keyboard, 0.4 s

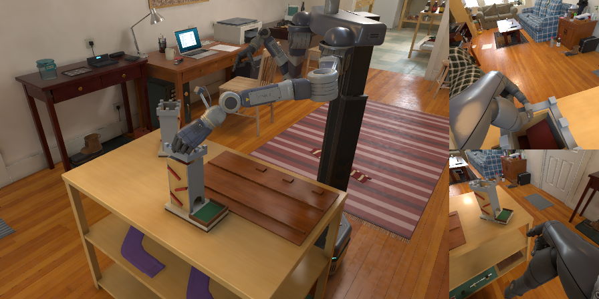R 107 537 1811, 2 82 -57, -100 0 -3, 72, tips 15 -12 123, 15 106 124, 6 44 74, -10 40 66, -21 39 59. L -159 558 970, -47 84 26, 60 9 79, 2, tips 15 -34 124, 16 -56 125, 7 -45 63, -10 -43 56, -22 -42 51. Base. Camera 839, 0 50 87, 100 0 0

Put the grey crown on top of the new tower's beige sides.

L> f1 x2
